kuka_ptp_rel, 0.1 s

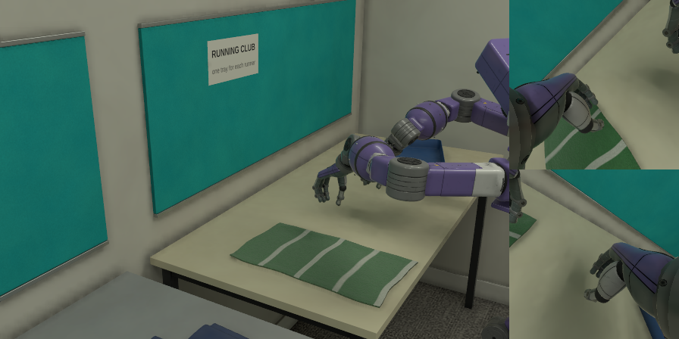R joints 134 18 -102 98 63 -82 95, 574 4 128, 0 0 -100, 98 -20 0, 35, tips 15 22 124, 21 71 126, 4 72 125, -12 72 122. L joints 130 52 -98 98 71 -58 41, 615 202 128, 0 0 -100, -98 20 0, 34, tips 15 -23 124, 21 -71 126, 4 -71 126, -12 -72 122. Torso joints 346. Base. Camera -187 1657 823, 57 -75 -34, -80 -60 -2

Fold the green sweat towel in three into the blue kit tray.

R: GRIP(34.9)
L: PTP_REL {A1 -0.01, A2 -0.04, A3 0.00, A4 -0.05, A5 0.01, A6 0.01, A7 -0.02}
L: GRIP(33.7)
SET_base({forward 11.5, left 14.2, turn_left 1.51})
